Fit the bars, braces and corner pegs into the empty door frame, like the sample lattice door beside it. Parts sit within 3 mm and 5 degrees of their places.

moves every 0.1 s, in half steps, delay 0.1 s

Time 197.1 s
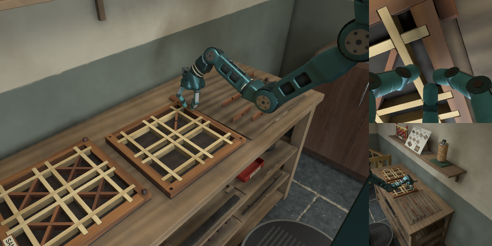C536 R508666509493600501599507486015t500476653i510506653m489506652e573628460

R588490564498522496500
R588492564498522496500
R589494563500522497500
R589496563500522497500
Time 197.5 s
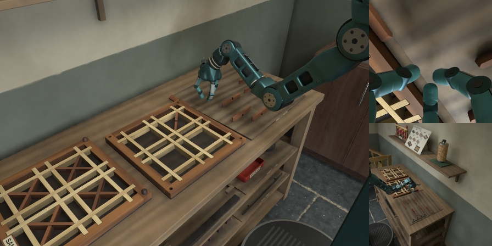C536 R527664522495600501595505470015t500477653i510506653m489506652e581629465

R588498564500522497500
R588498564500522497500
R588500564500522497500
R588502564500522497500
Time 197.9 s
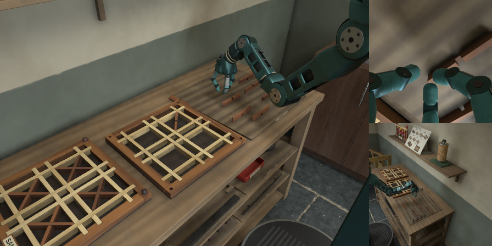C536 R545663536497600501589503455015t500477653i510506653m489506652e588629470

R588504564500524497500
R588504564500524497500
R588506564499522499500
R588508562499520499500
